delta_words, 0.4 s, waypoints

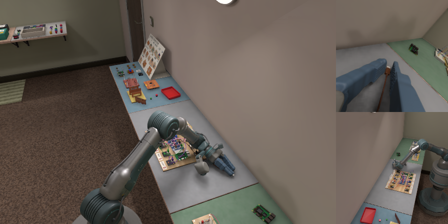R 304 1043 891, 70 39 -60, -58 -19 -79, 15. Base. Camera 1063, -2 58 81, 100 3 0

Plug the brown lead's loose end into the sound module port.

R down 3 near 1 tipleft 1 close 8 B500500500
